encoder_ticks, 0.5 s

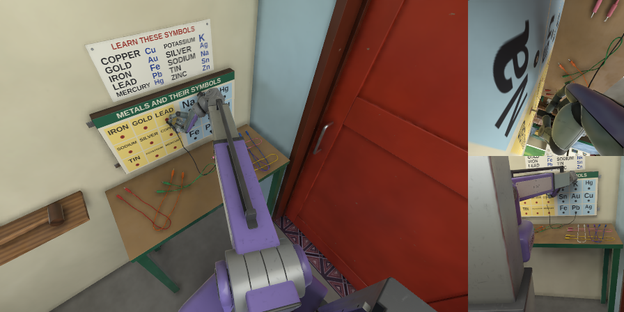R joints 32 90 174 59 -96 98, 714 -164 283, 53 84 10, -10 18 -98, 0, tips 17 40 104, 19 60 103, 7 32 70, -8 29 64, -17 31 56. Torso joints 656. Base. Camera 13 115 855, 48 -46 -74, -69 -72 0
2410,3070,174,2724,956,3169,0,17,40,104,19,60,103,7,32,70,-8,29,64,-17,31,56,656,0,0,2048

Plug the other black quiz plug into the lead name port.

2412,3071,169,2724,954,3167,0,18,47,99,20,55,101,7,32,69,-9,29,62,-16,31,57,656,0,0,2048
